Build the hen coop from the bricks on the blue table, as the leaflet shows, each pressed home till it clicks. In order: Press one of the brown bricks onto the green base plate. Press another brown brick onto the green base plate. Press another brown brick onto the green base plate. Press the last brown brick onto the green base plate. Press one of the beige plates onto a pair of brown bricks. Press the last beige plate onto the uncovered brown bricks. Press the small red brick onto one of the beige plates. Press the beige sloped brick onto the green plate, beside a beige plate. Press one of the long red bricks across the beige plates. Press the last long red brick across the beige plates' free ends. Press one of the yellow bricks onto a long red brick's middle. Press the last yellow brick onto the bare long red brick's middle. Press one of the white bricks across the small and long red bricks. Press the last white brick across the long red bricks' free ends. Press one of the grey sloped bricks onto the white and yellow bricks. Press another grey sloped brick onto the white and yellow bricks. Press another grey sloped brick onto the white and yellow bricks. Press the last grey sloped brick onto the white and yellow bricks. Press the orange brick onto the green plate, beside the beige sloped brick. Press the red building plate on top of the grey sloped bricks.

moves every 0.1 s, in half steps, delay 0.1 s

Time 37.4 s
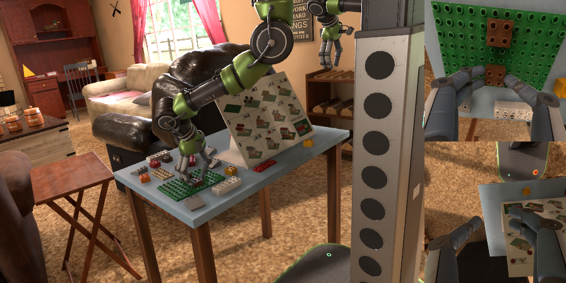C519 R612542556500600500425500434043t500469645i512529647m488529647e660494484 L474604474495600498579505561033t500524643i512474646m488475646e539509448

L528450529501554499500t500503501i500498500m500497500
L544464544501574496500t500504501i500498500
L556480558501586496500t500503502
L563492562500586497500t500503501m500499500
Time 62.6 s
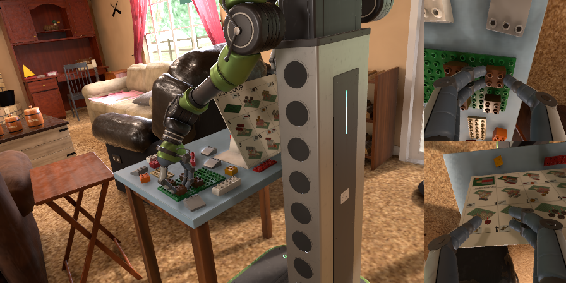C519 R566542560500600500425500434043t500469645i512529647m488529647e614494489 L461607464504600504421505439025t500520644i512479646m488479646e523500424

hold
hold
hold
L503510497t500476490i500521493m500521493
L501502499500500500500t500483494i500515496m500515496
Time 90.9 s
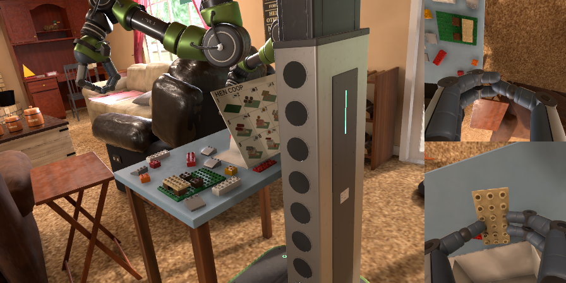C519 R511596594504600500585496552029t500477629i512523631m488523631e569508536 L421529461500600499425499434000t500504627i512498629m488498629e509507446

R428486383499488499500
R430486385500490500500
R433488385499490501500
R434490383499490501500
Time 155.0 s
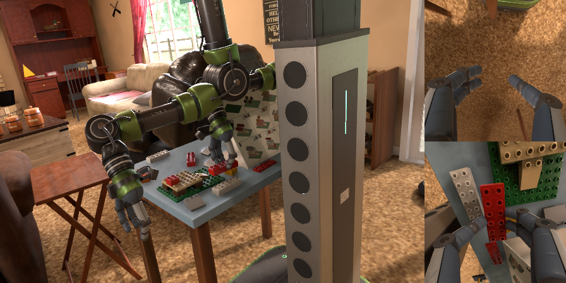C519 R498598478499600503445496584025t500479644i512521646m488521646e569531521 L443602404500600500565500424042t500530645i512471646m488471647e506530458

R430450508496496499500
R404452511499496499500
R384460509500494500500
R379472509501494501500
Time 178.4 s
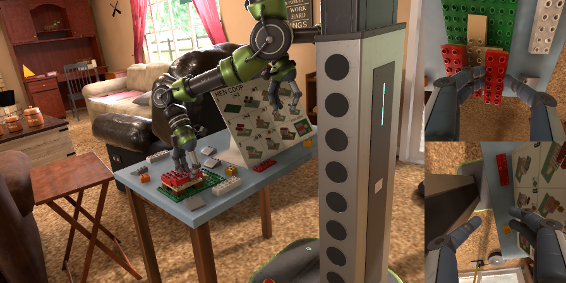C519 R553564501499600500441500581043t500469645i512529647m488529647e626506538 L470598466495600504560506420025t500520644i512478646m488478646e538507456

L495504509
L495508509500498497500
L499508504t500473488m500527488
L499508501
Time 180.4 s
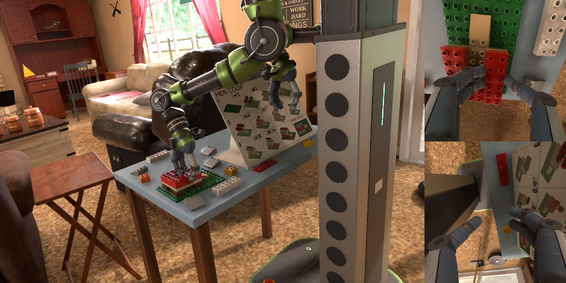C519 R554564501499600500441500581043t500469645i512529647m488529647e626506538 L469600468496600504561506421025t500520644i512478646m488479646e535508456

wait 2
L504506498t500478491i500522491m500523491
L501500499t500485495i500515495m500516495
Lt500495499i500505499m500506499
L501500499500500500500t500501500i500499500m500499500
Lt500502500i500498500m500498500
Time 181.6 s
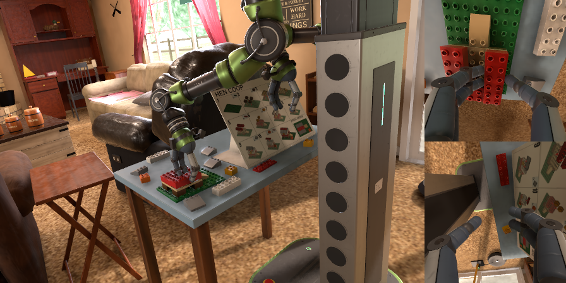C519 R553564501500600500441500581043t500469645i512529647m488529647e626506538 L469600468496600504561506421032t500524644i512475646m488475647e536508456

L499462499499500499500
L496476499496500496500t500501500i500499500m500499500
L493492499493500493500t500502501
L491500498493500493500t500503501
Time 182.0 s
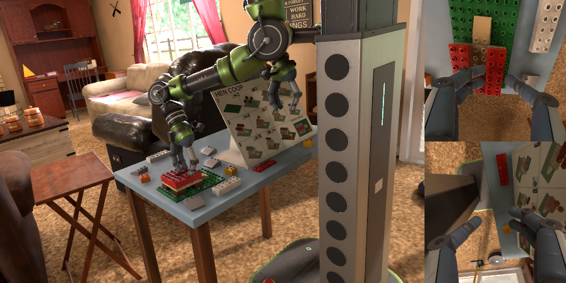C519 R554564501499600500441500581043t500469645i512529647m488529647e626506538 L468594467497600503561504421033t500524644i512475646m488475647e535508456

Li500499500m500499500
hold
hold
Lt500496500i500504500m500504500
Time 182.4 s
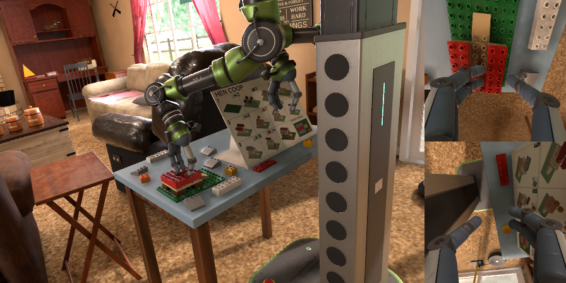C519 R553564501500600500441500581043t500469645i512529647m488529647e626506538 L467595467500600500561500421036t500527645i512474646m488474647e533508457

Lm500505500
Lt500496500i500505500m500505500
Lt500496500i500505500m500505500
Lt500496500i500505500m500505500
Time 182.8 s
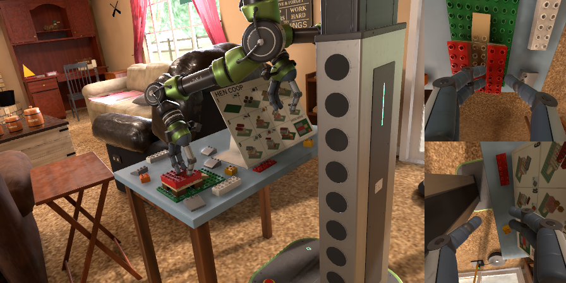C519 R553564501499600500441500581043t500469645i512529647m488529647e626506538 L467595467500600500561500421027t500523645i512478646m488479647e533508457

Lt500496500i500505500m500505500
Lt500496500i500505500m500505500
Lt500496500i500505500m500505500
Lt500496500i500505500m500505500
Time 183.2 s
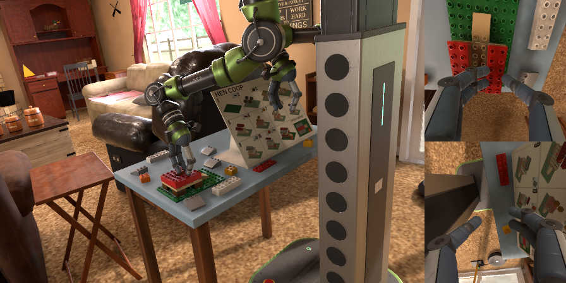C519 R553564501500600500441500581043t500469645i512529647m488529647e626506538 L467595467500600500561500421017t500518645i512484646m488485647e533508457

Lt500496500i500505500m500505500
Lt500496500i500505500m500505500
Lt500496500i500505500m500505500
Lt500496500i500505500m500505500
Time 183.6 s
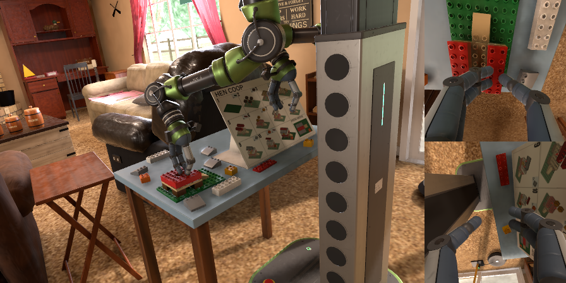C519 R553564501500600500441500581043t500469645i512529647m488529647e626506538 L467595467500600500561500421006t500513645i512490647m488490647e533508457

Lt500496500i500505500m500505500
L500500500t500496500i500504500
L500506500t500496500
L500516500t500497499i500503499m500504499
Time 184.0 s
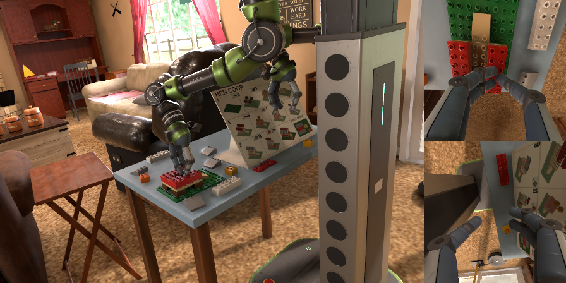C519 R553564501500600500441500581043t500469645i512529647m488529647e626506538 L467595467500600500561500421000t500508645i512495647m488495647e533508457

L503524500t500487494i500511495m500511495
L506528500t500478486i500519489m500519489
L508536500t500472481i500524486m500523486
L508540500t500475484m500523486
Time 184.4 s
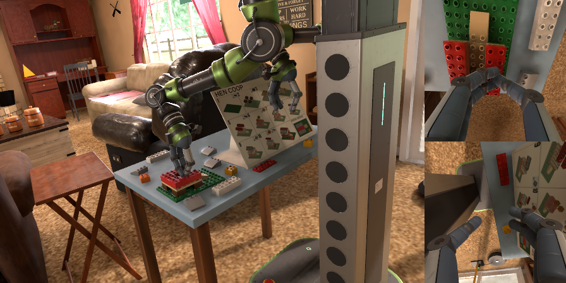C519 R554564501499600500441499581043t500469645i512529647m488529647e626506538 L467597467499600500561500421000t500501641i512500644m488500644e532508457

L513536495t500479485i500519489m500519489
Lt500480486i500517490
hold
hold
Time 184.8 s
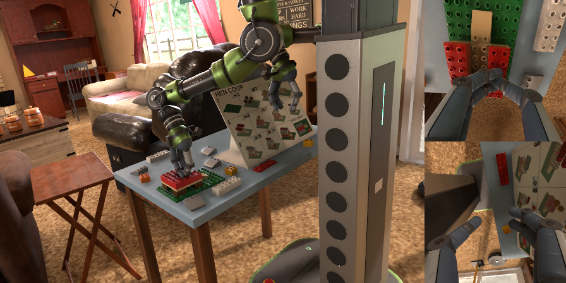C519 R554564502499600500441500581043t500469645i512529647m488529647e626506538 L467598468498600500561501420000t500500640i512503642m488503642e532508457

R512512514500510500500 L507510495
R528526534500522500500 L501492499
R554538563500544500500 L500484500
R571540582500564500500 L500474500m500517490
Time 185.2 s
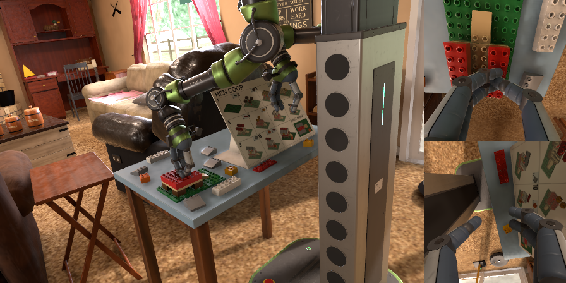C519 R556567505500600500447500585043t500469645i512529647m488529647e634505538 L467598468500600500561500421000t500499640i512502643m488503643e532508457

R583540593500584500500 L496456496t500491494i500506496m500506496
R586542593501592501500 L490446488t500513502i500485502m500485502
R577546582503592500500 L466452469t500529505i500470504m500470504
R564552570503586500500 L444468451t500530505m500473503
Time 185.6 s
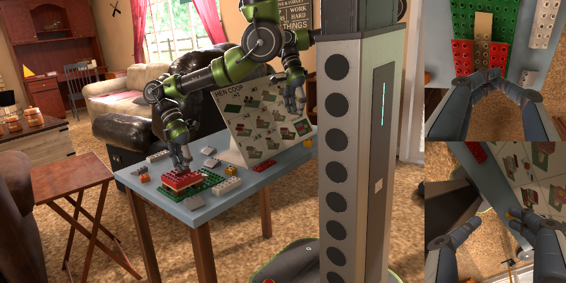C519 R570574521500600499493501600043t500469645i512529647m488529647e652496522 L466590467500600500561500421000t500502640i512498643m488498643e533508457

R551568560503578500500 L430482441t500522504i500479502m500479502
R542594552501572499500 L431488442
R533608541501562499500 L446492453
R522602526503544500500 L466494472m500498500
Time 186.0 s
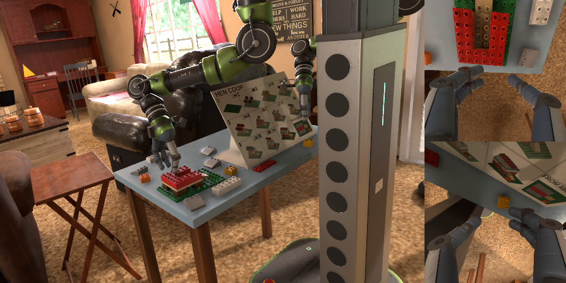C519 R579587531500600499539501592043t500469645i512529647m488529647e645493499 L455587457500600501561501421041t500530646i512472646m488472647e525509460

R513576512503524500500
hold
R504516501
hold
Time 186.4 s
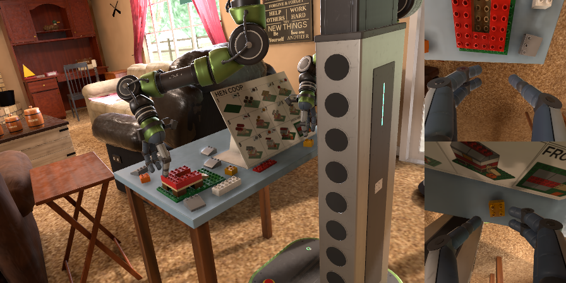C519 R581599533501600500552500585043t500469645i512529647m488529647e640495497 L452586455500600500561500421043t500530646i512471646m488471647e524509460

hold
hold
hold
hold
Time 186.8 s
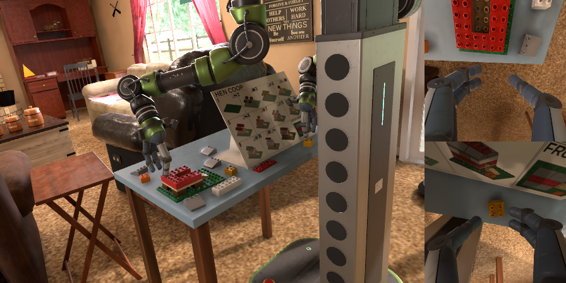C519 R581599533501600500552499585043t500469645i512529647m488529647e640495497 L452586455500600500561500421043t500530646i512471646m488471647e524509460

R499500501 L501500501
hold
hold
hold
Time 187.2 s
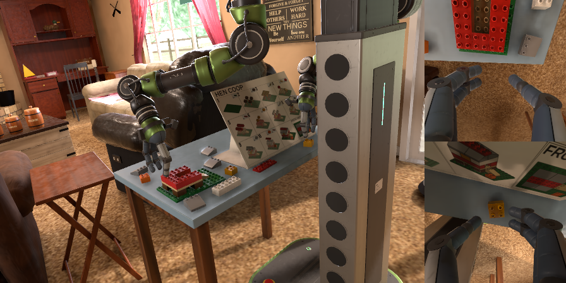C519 R581599533501600500552499585043t500469645i512529647m488529647e640495498 L452587455500600500561500421043t500530646i512471646m488471647e524509460

R501516501499502501500 L500500500
R503532503
R504542504
R504542501
R503532500
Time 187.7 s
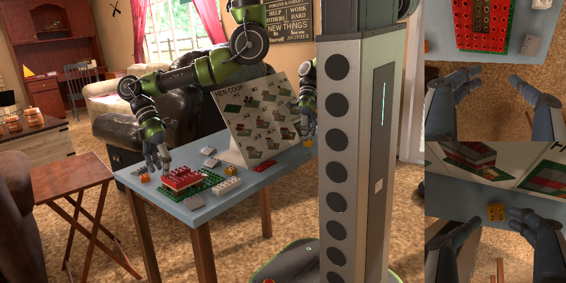C519 R581604534500600500553500585043t500469645i512529647m488529647e636497498 L452587455500600500561500421043t500530646i512471646m488471647e524509460

R500522500
hold
hold
R501502499
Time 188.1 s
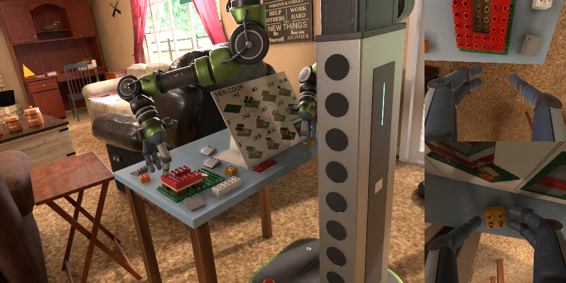C519 R581608534500600500553500585043t500469645i512529647m488529647e635498499 L452587455500600500561500421043t500530646i512471646m488471647e524509460

Rt500504500i500496500m500496500
Rt500511500i500488500m500488500
Rt500511500i500488500m500488500
R501500501t500505500i500497500m500497500
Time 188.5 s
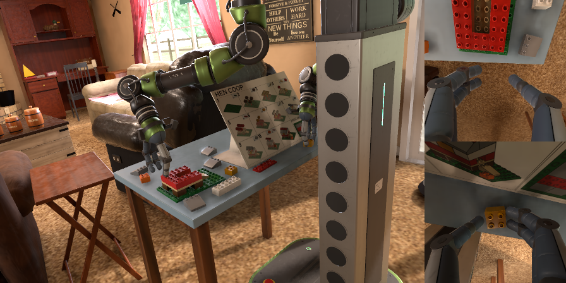C519 R581608534500600500553500585028t500476646i512522647m488522647e635498500 L452587455500600500561500421043t500530646i512471646m488471647e524509460

Rt500508497i500494498m500494498
Rt500521491i500485494m500485494
Rt500531484i500475489m500475489
Ri500475489m500475489
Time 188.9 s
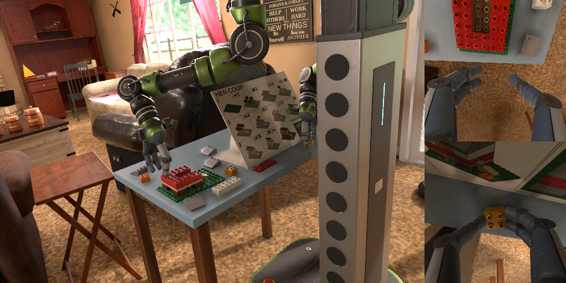C519 R581608534500600500553500585025t500479644i512521647m488521647e635498499 L452587455500600500561500421043t500530646i512471646m488471647e524509460

Rt500530485i500473488m500473488
Rt500529486
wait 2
R500482500
R500462500
R499440499
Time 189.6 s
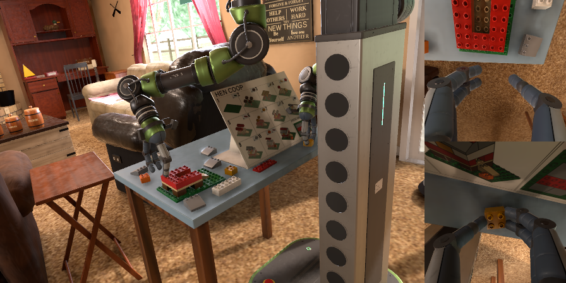C519 R581607534500600500553500585025t500479644i512521647m488521646e636497498 L452587455500600500561500421043t500530646i512471646m488471647e524509460

R493428496500502500500
R476426491500504500500
R460434485501506501500
R441452478501506501500
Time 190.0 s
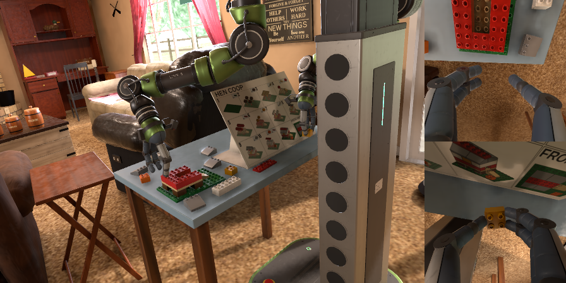C519 R578595533500600500554500584025t500479644i512521646m488521646e644494500 L452587455500600500561500421043t500530646i512471646m488471647e524509460

R428468475500506500500
R414480470500506500500
R407486466500506500500
R414486467
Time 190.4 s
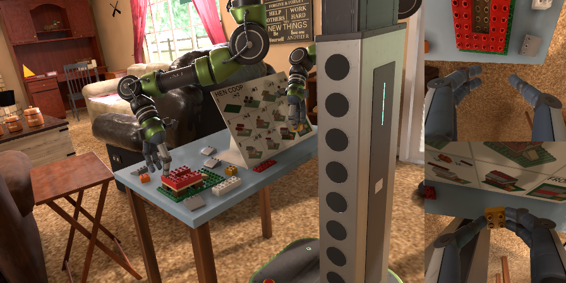C519 R566589529501600501557499582025t500479644i512521646m488521646e649497520 L452587455500600500561500421043t500530646i512471646m488471647e524509460

R431486472499504501500
R460488482
R481494491
hold
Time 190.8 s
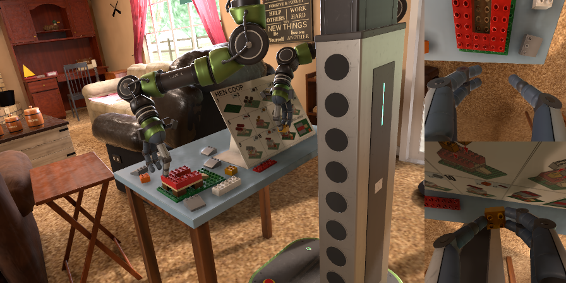C519 R555587524501600501559499581025t500479644i512521646m488521646e644500527 L451587455500600500561500421043t500530646i512471646m488471647e524509460

hold
hold
hold
hold
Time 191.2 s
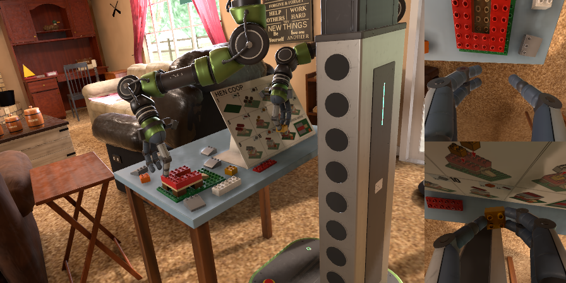C519 R554587524500600500559500581025t500479644i512521646m488521646e644500527 L452587455500600500561500421043t500530646i512471646m488471647e524509460

hold
R504498498
hold
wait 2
B500501500
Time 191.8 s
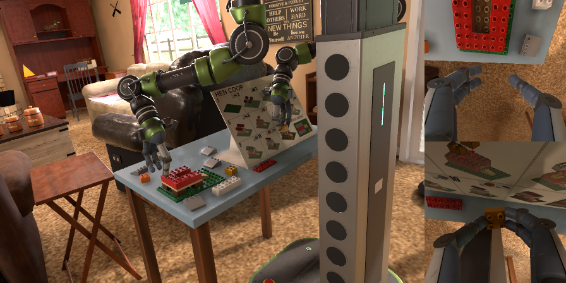C519 R555587524500600500559500581025t500479644i512521646m488521646e645500527 L452587455500600500561500421043t500530646i512471646m488471647e524509460

B500509500
B499523499
Rt500528487i500472488m500472488 B499538498
B499546498
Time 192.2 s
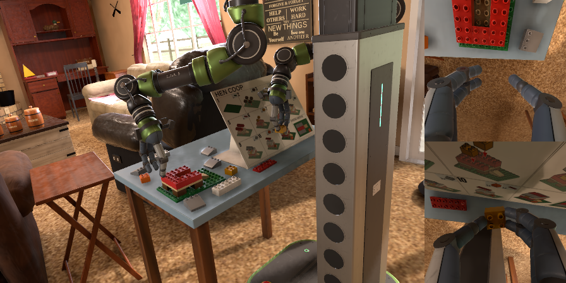C519 R550587519500600500559500581025t500479644i512521646m488521646e638500521 L446586451499600499560500420043t500530646i512471646m488471647e517509455

B499546498
B498537498
B499522499
hold
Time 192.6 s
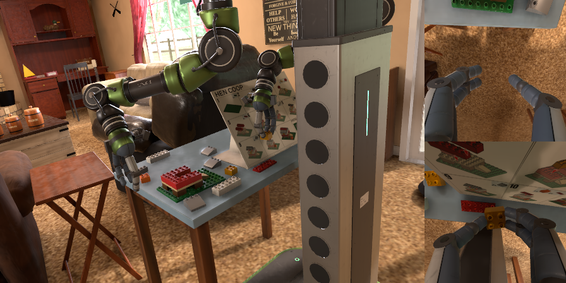C519 R535587507501600501559499581025t500479644i512521647m488521646e627500510 L432588438501600501560500420043t500530646i512471646m488471647e506509444

R515502511
hold
hold
hold
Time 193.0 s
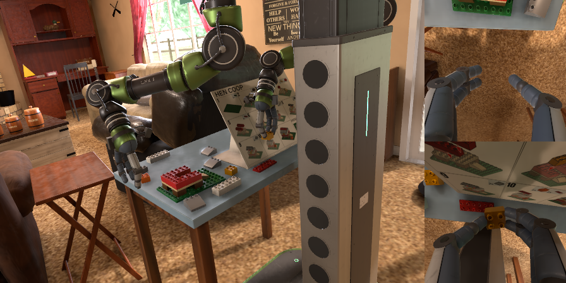C519 R538587509500600500559500580025t500479644i512521647m488521646e627500510 L435586441499600500560500420043t500530646i512471646m488471647e506509445

hold
hold
hold
hold
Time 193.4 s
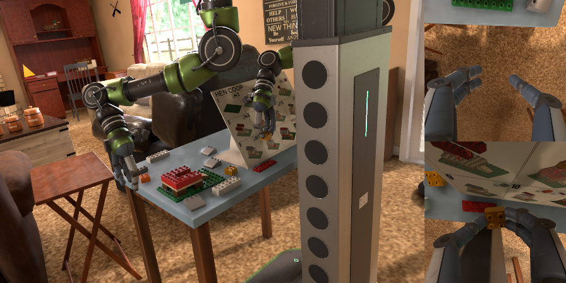C519 R537587508500600501559499581025t500479644i512521647m488521646e627500510 L433587439500600500560500420043t500530646i512471646m488471647e506509445

hold
hold
hold
R488488492500504500500
